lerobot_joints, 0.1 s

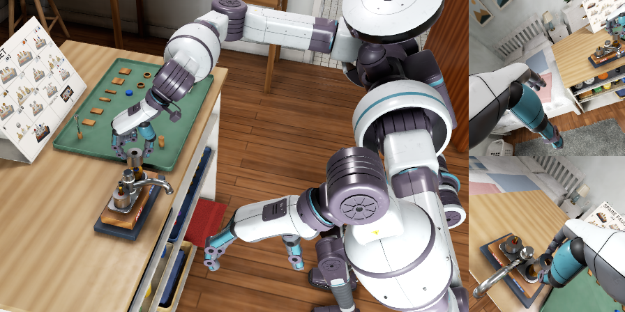R joints 125 11 -85 91 58 -82 70, 780 207 1000, 0 0 -100, 98 20 0, 23, tips 21 27 153, 23 85 154, 9 56 79. L joints 15 78 72 104 87 -107 3, 451 679 1228, 1 0 -100, -100 0 -1, 119, tips 21 14 152, 30 -130 154, 6 -130 154. Torso joints 353. Camera 505 1171 1927, 0 -73 -68, -100 -6 6
{"right_j1.pos": 125.0, "right_j2.pos": 10.5, "right_j3.pos": -84.8, "right_j4.pos": 90.7, "right_j5.pos": 57.9, "right_j6.pos": -82.1, "right_j7.pos": 69.9, "right_grip.pos": 20, "right_thumb_x.pos": 21.4, "right_thumb_y.pos": 26.8, "right_thumb_z.pos": 153.2, "right_index_x.pos": 23.1, "right_index_y.pos": 85.3, "right_index_z.pos": 154.5, "right_middle_x.pos": 9.1, "right_middle_y.pos": 56.0, "right_middle_z.pos": 78.6, "left_j1.pos": 15.1, "left_j2.pos": 77.9, "left_j3.pos": 71.9, "left_j4.pos": 104.3, "left_j5.pos": 87.3, "left_j6.pos": -107.5, "left_j7.pos": 3.1, "left_grip.pos": 100, "left_thumb_x.pos": 21.4, "left_thumb_y.pos": 13.5, "left_thumb_z.pos": 151.9, "left_index_x.pos": 29.9, "left_index_y.pos": -129.6, "left_index_z.pos": 153.6, "left_middle_x.pos": 5.8, "left_middle_y.pos": -130.1, "left_middle_z.pos": 154.5, "t1.pos": 352.8}

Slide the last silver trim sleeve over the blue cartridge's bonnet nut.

{"right_j1.pos": 124.6, "right_j2.pos": 10.5, "right_j3.pos": -85.0, "right_j4.pos": 90.7, "right_j5.pos": 57.5, "right_j6.pos": -81.9, "right_j7.pos": 70.0, "right_grip.pos": 7, "right_thumb_x.pos": 22.4, "right_thumb_y.pos": 38.6, "right_thumb_z.pos": 151.1, "right_index_x.pos": 24.5, "right_index_y.pos": 74.5, "right_index_z.pos": 152.3, "right_middle_x.pos": 9.1, "right_middle_y.pos": 55.4, "right_middle_z.pos": 79.1, "left_j1.pos": 15.1, "left_j2.pos": 78.0, "left_j3.pos": 71.9, "left_j4.pos": 104.3, "left_j5.pos": 87.3, "left_j6.pos": -107.5, "left_j7.pos": 3.1, "left_grip.pos": 100, "left_thumb_x.pos": 21.4, "left_thumb_y.pos": 13.5, "left_thumb_z.pos": 151.9, "left_index_x.pos": 29.9, "left_index_y.pos": -129.6, "left_index_z.pos": 153.6, "left_middle_x.pos": 5.8, "left_middle_y.pos": -130.1, "left_middle_z.pos": 154.5, "t1.pos": 352.8}
